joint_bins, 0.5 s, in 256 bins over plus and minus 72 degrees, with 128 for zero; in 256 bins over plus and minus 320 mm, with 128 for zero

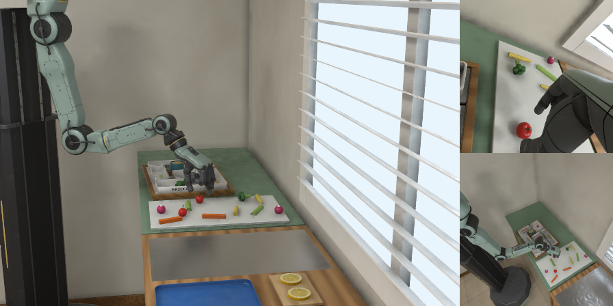R joints -22 6 103 -6 -72 10, 581 199 65, 0 0 -100, 98 21 0, 30, tips 19 22 148, 19 90 150, 8 52 89, -13 49 80. Torso joints 767. Base. Camera 1891 -1482 743, -56 79 -25, 82 57 0

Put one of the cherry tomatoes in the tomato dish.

128 127 121 128 137 129 41 128 131 128 128 125 128 128 128 128 128 128 128 128 128 128 128
